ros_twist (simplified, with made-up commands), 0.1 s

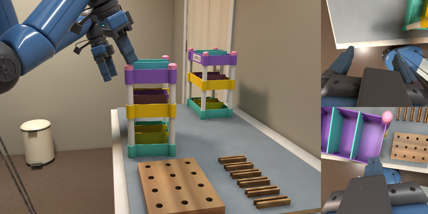R 443 41 307, 44 7 -90, 14 -99 -1, 2. L 442 396 199, 28 -11 -95, -39 -92 0, 94. Base. Camera 272 -682 394, 32 90 -29, 94 -33 0

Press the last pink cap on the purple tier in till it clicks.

right_twist: {linear: {x: -0.006, y: -0.001, z: 0.055}, angular: {x: 0.00, y: 0.00, z: 0.00}}
right_gripper: {position: 0.006}
left_twist: {linear: {x: 0.000, y: 0.000, z: 0.000}, angular: {x: 0.00, y: 0.00, z: 0.00}}
left_gripper: {position: 0.094}
cmd_vel: {linear: {x: 0.000, y: 0.000}, angular: {z: 0.00}}
